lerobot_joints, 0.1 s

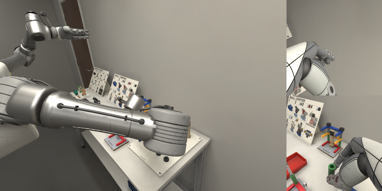R joints 42 71 -73 125 23 -34 97, 558 -177 200, -4 50 -86, 100 9 0, 1, tips 17 38 134, 18 63 135, 7 49 67, -12 46 60. L joints 71 66 -20 131 -133 85 -31, 582 132 694, 66 -74 -11, -74 -67 12, 104, tips 9 10 133, 25 -112 135, 6 -113 135, -11 -113 131. Torso joints 899. Base. Camera 8 -705 684, 72 55 -42, 57 -81 -9
{"right_j1.pos": 41.9, "right_j2.pos": 70.6, "right_j3.pos": -73.2, "right_j4.pos": 125.3, "right_j5.pos": 22.7, "right_j6.pos": -34.3, "right_j7.pos": 97.3, "right_grip.pos": 1, "right_thumb_x.pos": 16.6, "right_thumb_y.pos": 38.3, "right_thumb_z.pos": 133.8, "right_index_x.pos": 18.1, "right_index_y.pos": 63.3, "right_index_z.pos": 135.5, "right_middle_x.pos": 7.2, "right_middle_y.pos": 48.5, "right_middle_z.pos": 67.3, "right_ring_x.pos": -11.6, "right_ring_y.pos": 46.3, "right_ring_z.pos": 60.1, "left_j1.pos": 71.4, "left_j2.pos": 65.5, "left_j3.pos": -20.1, "left_j4.pos": 130.7, "left_j5.pos": -132.9, "left_j6.pos": 85.1, "left_j7.pos": -31.3, "left_grip.pos": 100, "left_thumb_x.pos": 8.8, "left_thumb_y.pos": 9.9, "left_thumb_z.pos": 133.1, "left_index_x.pos": 24.9, "left_index_y.pos": -112.5, "left_index_z.pos": 134.8, "left_middle_x.pos": 6.5, "left_middle_y.pos": -112.5, "left_middle_z.pos": 135.3, "left_ring_x.pos": -11.4, "left_ring_y.pos": -113.3, "left_ring_z.pos": 131.3, "t1.pos": 898.8, "forward.pos": 0.0, "left.pos": 0.0, "turn_left.pos": 0.0}

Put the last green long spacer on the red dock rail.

{"right_j1.pos": 45.7, "right_j2.pos": 69.3, "right_j3.pos": -75.3, "right_j4.pos": 129.3, "right_j5.pos": 26.1, "right_j6.pos": -35.7, "right_j7.pos": 94.3, "right_grip.pos": 0, "right_thumb_x.pos": 18.2, "right_thumb_y.pos": 57.4, "right_thumb_z.pos": 126.8, "right_index_x.pos": 21.0, "right_index_y.pos": 44.1, "right_index_z.pos": 128.3, "right_middle_x.pos": 7.2, "right_middle_y.pos": 48.6, "right_middle_z.pos": 67.3, "right_ring_x.pos": -11.6, "right_ring_y.pos": 46.3, "right_ring_z.pos": 60.0, "left_j1.pos": 71.4, "left_j2.pos": 65.5, "left_j3.pos": -20.1, "left_j4.pos": 130.7, "left_j5.pos": -132.9, "left_j6.pos": 85.0, "left_j7.pos": -31.3, "left_grip.pos": 100, "left_thumb_x.pos": 8.8, "left_thumb_y.pos": 9.9, "left_thumb_z.pos": 133.1, "left_index_x.pos": 24.9, "left_index_y.pos": -112.5, "left_index_z.pos": 134.8, "left_middle_x.pos": 6.5, "left_middle_y.pos": -112.5, "left_middle_z.pos": 135.3, "left_ring_x.pos": -11.4, "left_ring_y.pos": -113.3, "left_ring_z.pos": 131.3, "t1.pos": 898.7, "forward.pos": 0.0, "left.pos": 0.0, "turn_left.pos": 0.0}
